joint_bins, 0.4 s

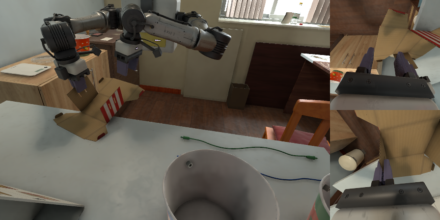R joints 88 15 -81 57 94 -100 63, 641 -95 957, -18 7 -98, 34 94 0, 1. L joints 85 22 -72 88 94 -97 -37, 548 46 1008, -8 -20 -98, 97 -24 -3, 50. Torso joints 252. Base. Camera 1188 298 1250, -84 -14 -52, -19 98 5

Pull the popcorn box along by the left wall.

122 135 137 126 149 117 151 0 126 125 124 128 129 128 85 137 128 128 128 128
